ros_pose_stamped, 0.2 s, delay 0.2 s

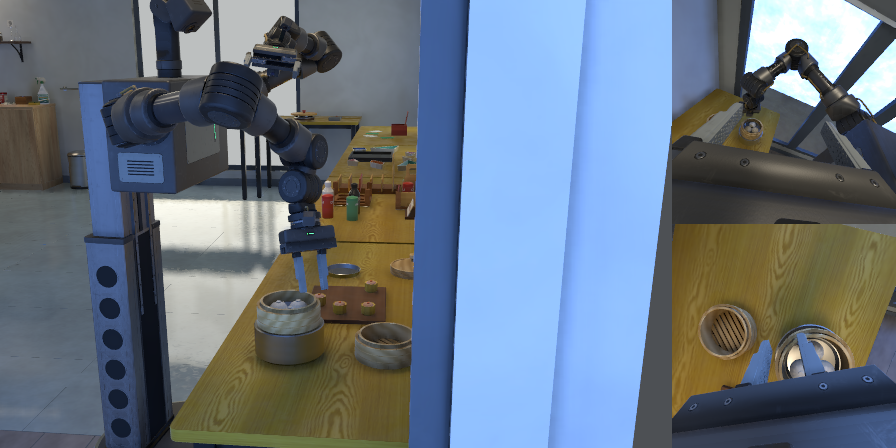R 515 -357 907, 20 -30 -93, -83 -57 0, 36. L 324 -6 1335, 17 -94 -29, -97 -22 14, 110. Camera 838 -1639 1382, -20 95 -25, 98 21 0
right_pose: {position: {x: 0.5146, y: -0.3567, z: 0.9069}, orientation: {x: 0.870, y: -0.458, z: 0.159, w: 0.086}}
right_gripper: {position: 0.0362}
left_pose: {position: {x: 0.3236, y: -0.0064, z: 1.3352}, orientation: {x: 0.654, y: -0.468, z: 0.427, w: 0.414}}
left_gripper: {position: 0.1100}

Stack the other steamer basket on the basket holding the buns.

right_pose: {position: {x: 0.5795, y: -0.3568, z: 0.8611}, orientation: {x: 0.932, y: -0.312, z: 0.175, w: 0.058}}
left_pose: {position: {x: 0.3240, y: -0.0065, z: 1.3352}, orientation: {x: 0.654, y: -0.468, z: 0.427, w: 0.414}}
